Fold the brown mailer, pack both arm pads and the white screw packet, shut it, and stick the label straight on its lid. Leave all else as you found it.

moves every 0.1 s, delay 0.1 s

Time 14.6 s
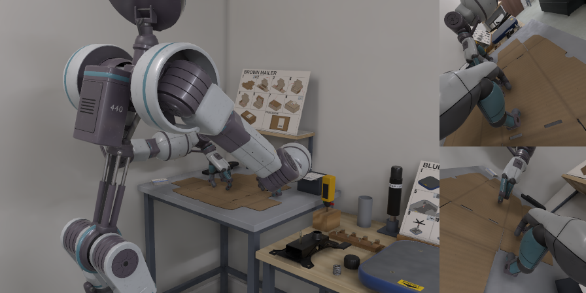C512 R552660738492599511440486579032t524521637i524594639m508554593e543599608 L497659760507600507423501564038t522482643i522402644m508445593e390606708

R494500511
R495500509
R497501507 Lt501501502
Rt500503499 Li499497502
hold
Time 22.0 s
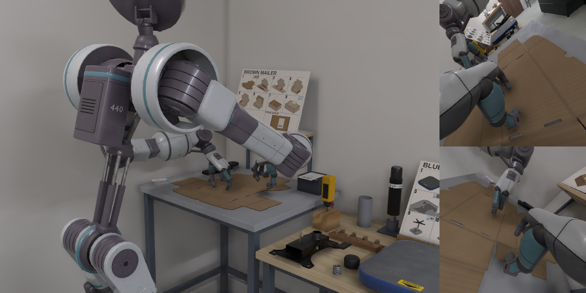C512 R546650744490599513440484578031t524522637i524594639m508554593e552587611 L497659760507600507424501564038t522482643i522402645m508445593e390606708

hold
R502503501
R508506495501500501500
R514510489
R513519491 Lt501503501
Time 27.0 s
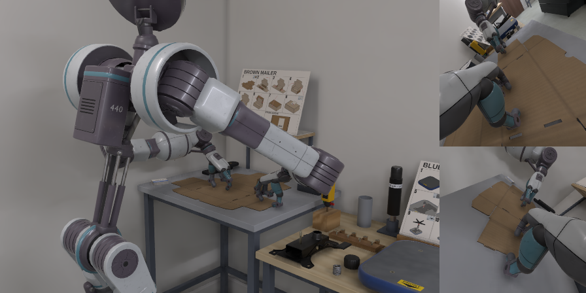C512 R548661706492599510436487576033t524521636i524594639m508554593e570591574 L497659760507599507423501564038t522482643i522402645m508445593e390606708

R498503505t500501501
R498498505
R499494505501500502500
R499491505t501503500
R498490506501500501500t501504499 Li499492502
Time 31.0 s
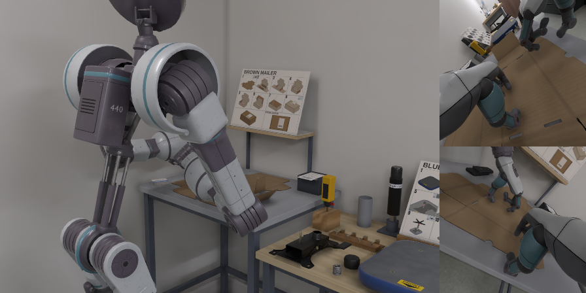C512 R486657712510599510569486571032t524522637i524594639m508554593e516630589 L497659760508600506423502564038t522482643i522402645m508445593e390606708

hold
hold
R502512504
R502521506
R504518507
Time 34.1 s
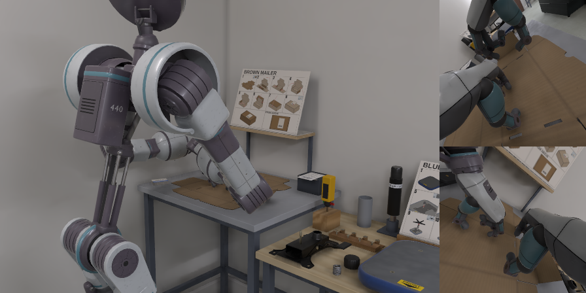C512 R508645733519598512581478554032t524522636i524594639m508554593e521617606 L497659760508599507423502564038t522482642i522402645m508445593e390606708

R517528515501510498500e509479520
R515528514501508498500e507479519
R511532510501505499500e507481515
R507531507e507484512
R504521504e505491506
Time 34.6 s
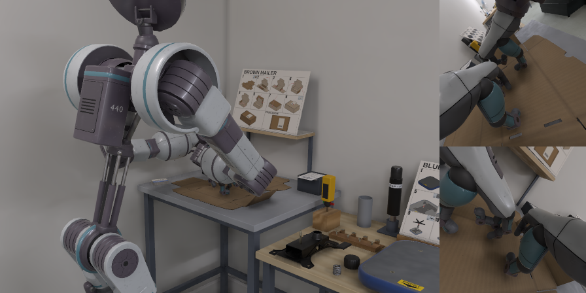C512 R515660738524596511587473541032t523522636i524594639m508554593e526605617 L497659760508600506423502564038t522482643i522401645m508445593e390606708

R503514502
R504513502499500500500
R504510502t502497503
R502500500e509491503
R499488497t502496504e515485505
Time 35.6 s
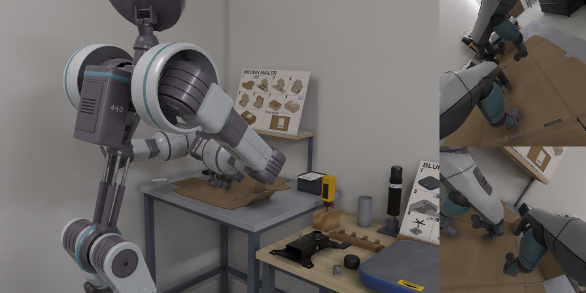C512 R511649734522597511588476541033t524521637i524594639m508554593e534597619 L497659760508600506423502564038t522482643i522402645m508445593e390606708

R485485482498500502500
R488486473e511503489
R493485464499501502500e517503483
R501486457e520504477
R506488455498502501500e520505474
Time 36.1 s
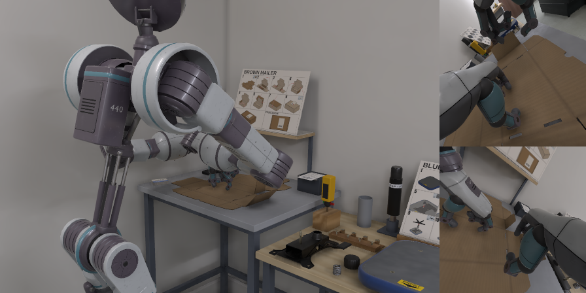C512 R504639719519598510589479541032t524522637i524594639m508554593e539598614 L497659760508600506423502564038t522481643i522401645m508445593e390606708

R509489455498503500500e519504474
R508490459e517504475
R506494475e511502484
R503499492
hold
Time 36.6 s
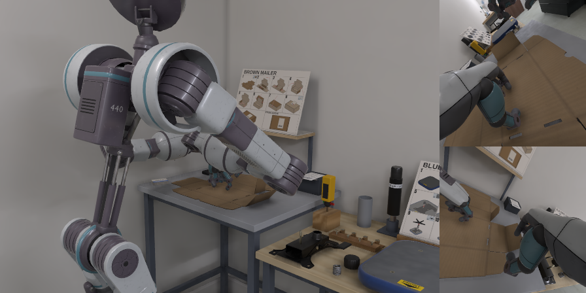C512 R507634699519598509590479539032t523522637i524594639m508554593e549600601 L497659760508599507423502564038t522482643i522402645m508445593e390606708

R501502503
hold
hold
R502501502
R503501502 Lt502501501
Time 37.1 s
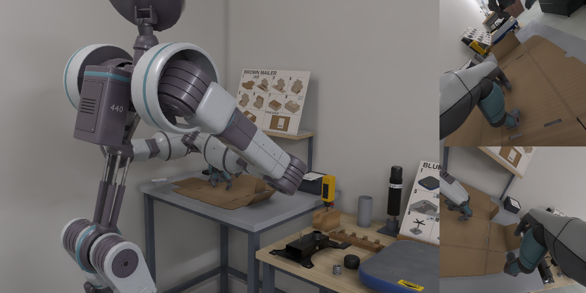C512 R507634699519598508590479539032t523522637i524594639m508554593e549600601 L497659760508600507423502564038t522482643i522401645m508445593e390606708

hold
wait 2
Rt500499501i500502502
Rt501493508i500509510m499502514
Rt503482514i502522515m498515538
Rt499472514i503529512m498549556 Li499495502
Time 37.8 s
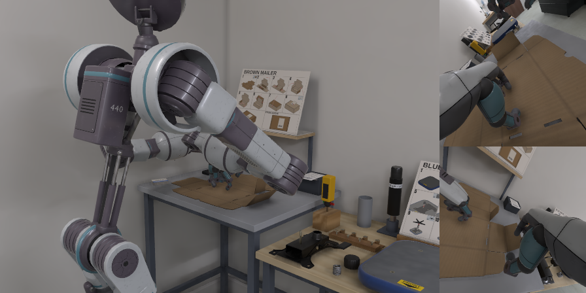C512 R508633699519598508590479539035t524520639i524597642m508554596e549600601 L497659760508600507423502564038t522481643i522401645m508445593e390606708

Rt498473508i506524505m498565547
Rt499483502m499555523
Rt498493500i503505500m500530504 Lt501502501
Rt498496499m500516500
hold
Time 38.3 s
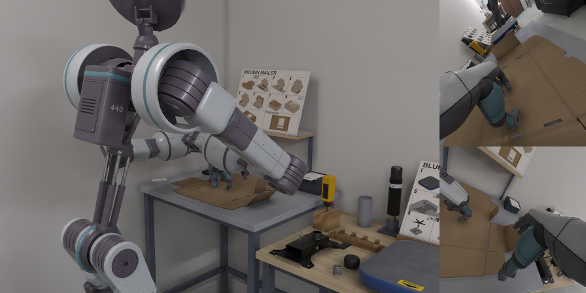C512 R508633699519598508590479539116t523489653i530629654m506621655e549600601 L497659760507600507423502564038t522482643i522401645m508445593e390606708

Rm500506500
R501502503
Ri499501499m500493500
Ri496501499m500464494
Ri493501499m501435470
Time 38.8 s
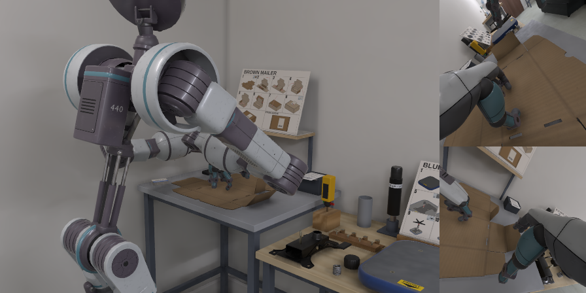C512 R507633700519598508590479539119t521486652i529627654m506626655e549600601 L497659760507600507423501564038t522482643i522402645m508445593e390606708

Ri493504498m502436450
Ri496504498m503461447
hold
Rm501497486
Rm501499495
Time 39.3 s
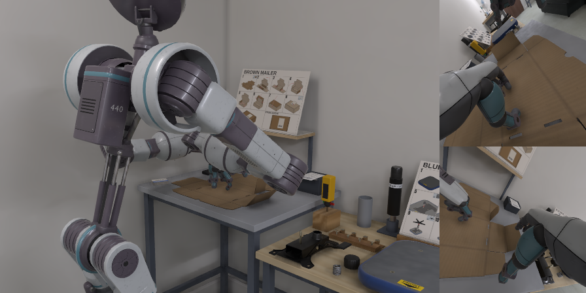C512 R507633700519598508590479539086t521486652i522629653m508555596e549600601 L497659760507600507423501564038t522482643i522402645m508445593e390606708

hold
hold
R495506504500498500500t500501501i499492502
R489511506500496500500t500505501i499489502
R486513507499494500500t500508502i499486502
R486512508499494501500t500511501i500488500
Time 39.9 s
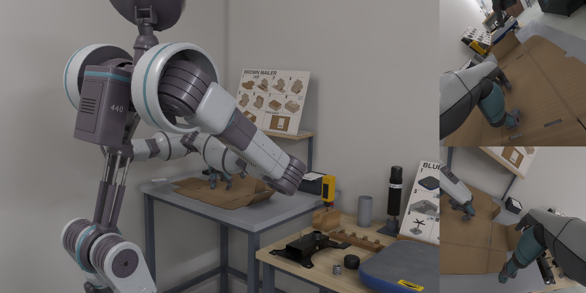C512 R505635700519598509589479541082t521487652i521623654m509554593e548601601 L497659760507600507423501564038t522482643i522402645m508445593e390606708

R486512508500494501500t500512501i500489500
R486513507500494501500t500509500i500489500e497501503
R487513507500494500500i500490494
R487513508500494500500t500502498i502489488
R486513507500494501500t500505499i501494490
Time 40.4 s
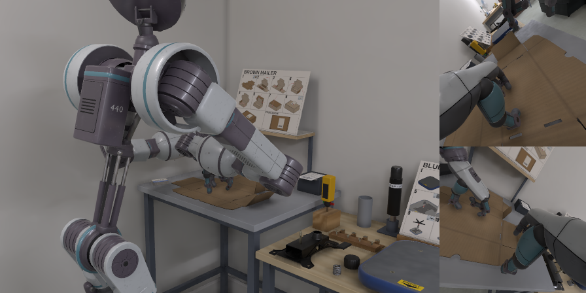C512 R497640703518598510583479551057t521502654i521604654m509554593e545601603 L497659760507600507423501564038t522482643i522402645m508445593e390606708

R486512507500493501500t500508500i501497492
R488513508500493501500t500509499i501497494 Li500495502
R490514510499494501500t501510493
R493515511499495502500t502511487e498500502
R496516511499494502500t500505492i500500499e500499501
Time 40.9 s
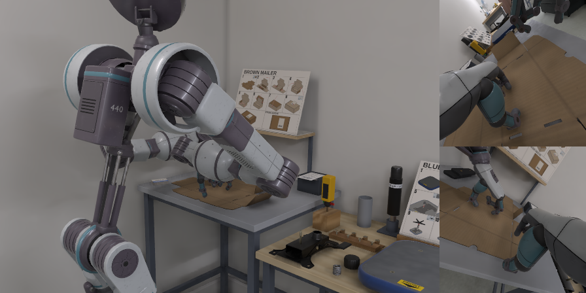C512 R490647706516598512577480560042t522512652i524594639m509554593e543603604 L497659760507600507423501564038t522482643i522402645m508445593e390606708

R497517511498494502500t500504492
R497518511498494503500t500502497i500499499
R496517512498494503500t500504500i500496499m500500498
R497516511498495503500t501501496i500501500m499500500
R498511508499497502500t501501496
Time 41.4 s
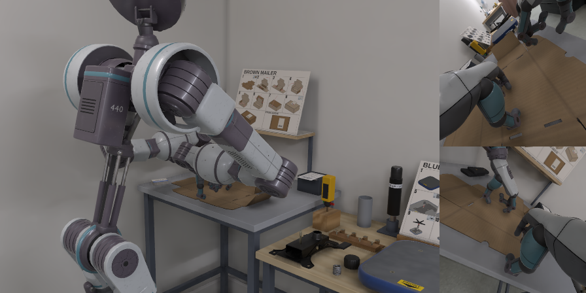C512 R487655711511599510571485569032t523521640i524593638m509554593e542603605 L497659760507600507423501564038t522482643i522402645m508445593e390606708

Ri500502501m500500501 Li499495502
hold
hold
R502513504e500500500
R504522506
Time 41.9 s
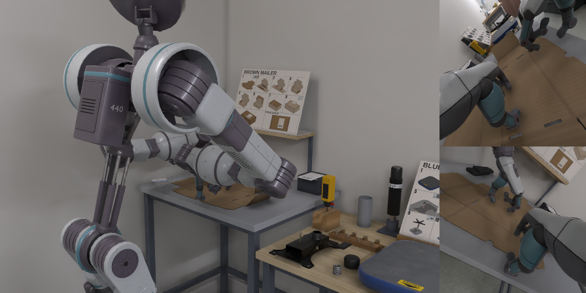C512 R486657713510599510570486570032t524522637i524594639m509554593e541604605 L497659760507600507423501564038t522482643i522402645m508445593e390606708

R506518508
R507507509
R508504509
R509504509
R508505508t501500501
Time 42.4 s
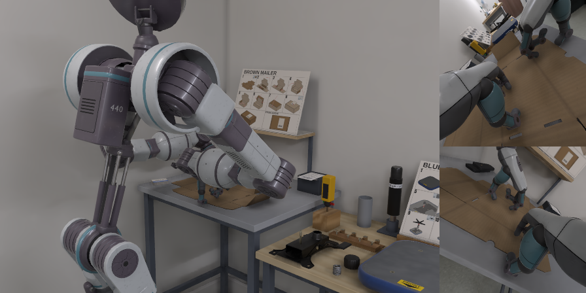C512 R488662715509599509570487571032t523522636i524594639m509554593e541604605 L497659760507599507423501564038t522482643i522402645m508445593e390606708

Lt502501501
hold
hold
R506502505t502504499
R506497505
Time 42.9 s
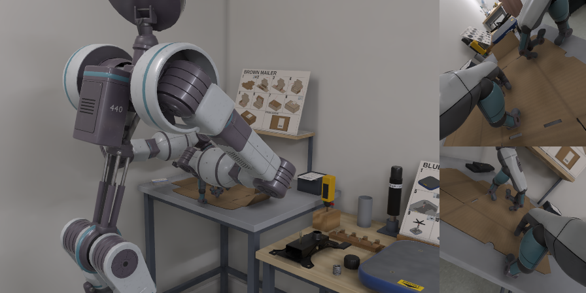C512 R489661716508599509570488571035t523519637i524594639m509554593e541604605 L497659760508599507423501564038t522482643i522402645m508445593e390606708

R506494505t501505498e504495502
R505491505502500498500t501506498e504493503
R505490506t501507497e504494503
R505490507e503495503
R506490507t501508496
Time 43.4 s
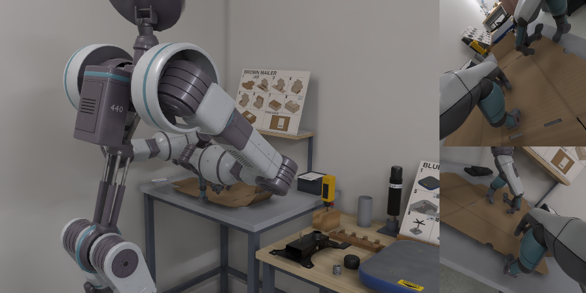C512 R490657716510599510569485571035t524519638i524594639m509554593e542602606 L497659760507599507423501564038t522482643i522401645m508445593e390606708

R506491508
R506495507t500508495 Lt501502501
Rt499499500
Rt499496502
hold
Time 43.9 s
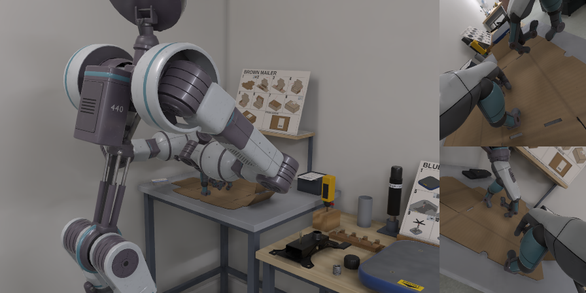C512 R491654718511599511569485571028t524526635i524594639m509554593e543600607 L497659760507599507423501564038t522481643i522401645m508445593e390606708

hold
hold
R496504496t498498503i499502502 L499520498
R492507490500499500500t499498503 L499522498i500496502
R492513490
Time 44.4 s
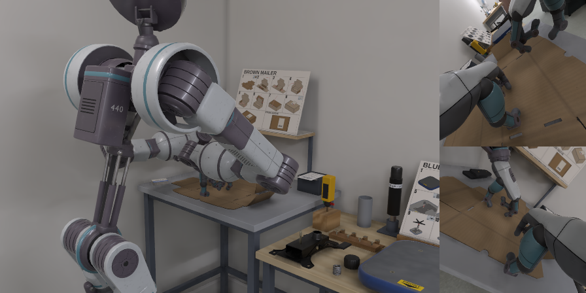C512 R490654716510599511569485571033t523521638i524595640m509554593e543601606 L497659760508599507423501564038t522481643i522401645m508445593e390606708

R495518495e497506497
R499520501e497504499 Lt501503501
R502517505
R506512507
R508508508 Li500496503
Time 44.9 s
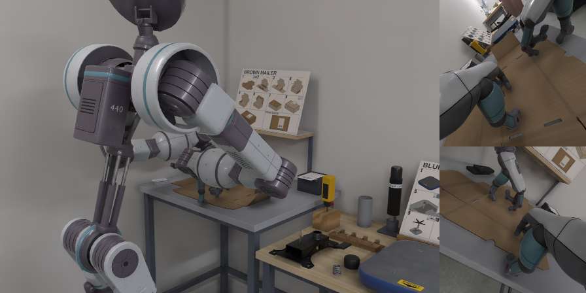C512 R488661714510599511569485571034t522521638i523596641m509554593e542604605 L497659760508599507423502564038t522482642i522401644m508445593e390606708

R510507510t502499501
R510507510 Li500496503
R508507508 L499522499
Lt501501501
Rt503502501
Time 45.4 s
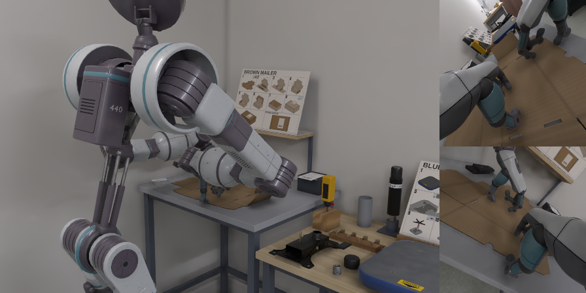C512 R490661716510599510568486572036t522519639i523596641m509554593e542603605 L497659760508599507423502563038t522482642i522402645m508445593e390606708

hold
R506507506
R506505506 Lt501501501
R506501506t503504500
R505499506
R505497506t503505499e502496503 Lt501501501
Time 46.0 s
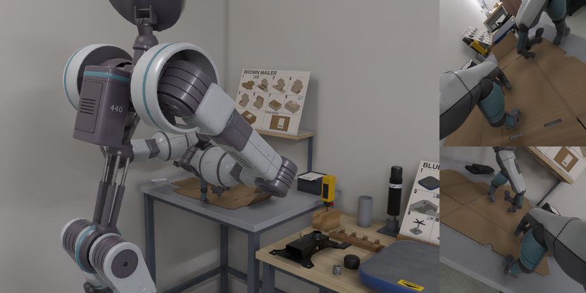C512 R490660716510599510568486572038t523517641i523596641m509554593e542603605 L497659760508599507423502563038t522482642i522402645m508445593e390606708

R505495506501501499500t502507498e503494503 Li500496502
R505493506501501499500t502508497
R505491507 Lt501501501
R506490508t501509496
R507490509501501499500t501509495
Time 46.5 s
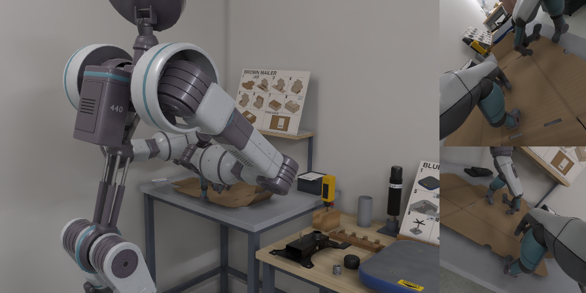C512 R491656717511599511568485571038t524517641i523596641m509554593e543601606 L497659760508599507423502564038t522481642i522401645m508445593e390606708

R507491509t501510495
R507495508
Rt502509495
R506503507
hold
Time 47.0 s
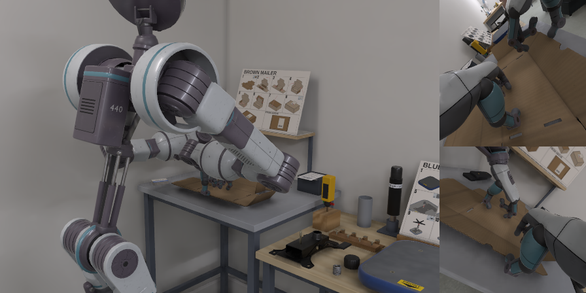C512 R491652717511599511568484571035t523520639i523596641m509554593e544600606 L497659760508599507423502563038t522481643i522401645m508445593e390606708

hold
hold
Li500497502
Rt502507498 Lt501502501
R508500509
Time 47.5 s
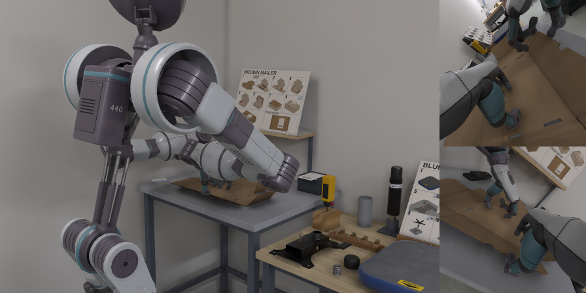C512 R491652717511599511568484571034t523521638i523596641m509554593e544600607 L497659760508599507423502563038t522481643i522401645m508445593e390606708

R512491513501501499500t502506499e505491505
R517484518502501498500
R521484521502502498500
R523489522501505499500t502507499
R524494523501507499500e497493511
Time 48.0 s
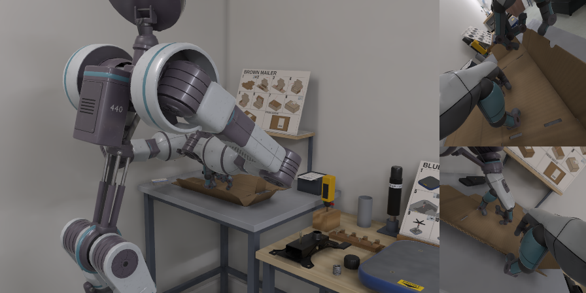C512 R496645722513598513568482571034t523521638i523596641m509554593e546596609 L497659760508599507423502563038t522482643i522401645m508445593e390606708

R524499523501509498500e495494512
R524504523501510498500t501503501e492496512
R524509522502510498500t501501502e490500511
R523514520502510497500e488502510
R520519517501510497500t500500502e485504510
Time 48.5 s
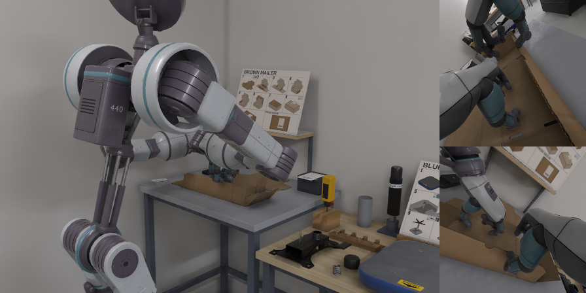C512 R507643732516598513578480559030t524524638i523596641m509554593e543593615 L497659760508599507423502563038t522482642i522401645m508445593e390606708

R518522516501511498500t499499501e483505510
R516524514501510498500t498498501e483506510
R514528512501508497500t498499501e484507508
R514535511501505497500t500501502e485508505
R515543510e486510502
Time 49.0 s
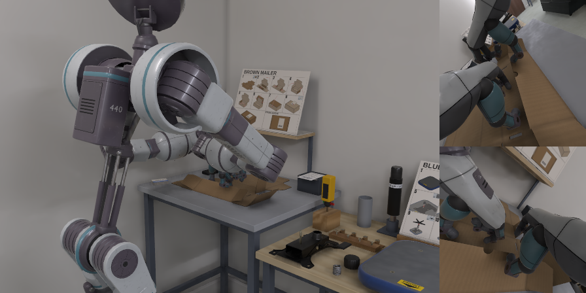C512 R514650738520597511586477545034t520521637i523596641m509554593e535595620 L497659760508599507423502563038t522482643i522401645m508445593e390606708

R517548509t505500504e488512500 Lt503502501
R519545508t508498506
R505506508499500500500t508498507i501499498e501499500 L505508508499500501500t504502501i501498501
Rt509496509i500499498
Rt509496507 Lt504502501i500499501
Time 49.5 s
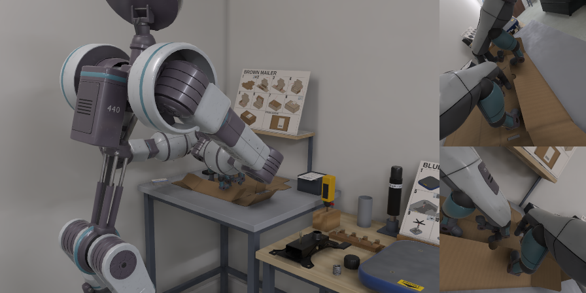C512 R513653738516598511587480545029t519526632i523596640m509554593e534596619 L496658759508599506423502563038t521482643i523401645m508445593e390606708

Rt509497504
Rt509496504 Lt501501501i499500500
Rt508496503 L500511499t501500501
Rt505496503 L500516501
R502513504500501497500t503496503 L499520500
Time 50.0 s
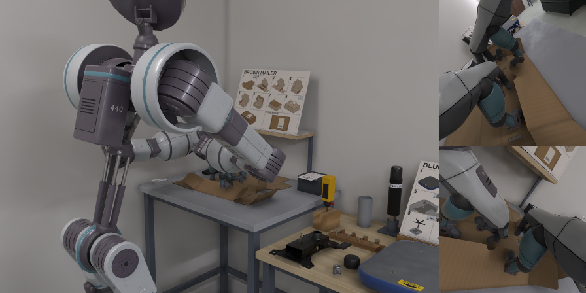C512 R514652740517598511587479545031t524524635i524595639m509554593e534595620 L498658761508599507423502563039t523483643i522401645m508445593e391605708

R507517505500502494500t502497503 L499525500i500501500
R510523506500503493500t501497503 L500527500
R511530508500502494500 Li500503501
R512537509t501498502
R513540508t501498503 Lt502502501i501504501
